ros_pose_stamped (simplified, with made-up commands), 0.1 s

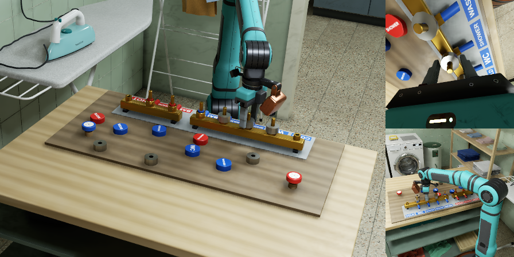R 547 323 82, 0 0 -100, -99 15 0, 49. Base. Camera 2171 1005 1004, -77 -42 -48, -50 86 6
pose: {position: {x: 0.5467, y: 0.3229, z: 0.0819}, orientation: {x: -0.651, y: 0.759, z: -0.001, w: 0.000}}
gripper: {position: 0.0492}
base: {forward: 0.0000, left: 0.0000, turn_left: 0.000}

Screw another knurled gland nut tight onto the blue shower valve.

pose: {position: {x: 0.5465, y: 0.3229, z: 0.0815}, orientation: {x: -0.795, y: 0.607, z: -0.001, w: 0.000}}
base: {forward: -0.0001, left: 0.0001, turn_left: 0.000}
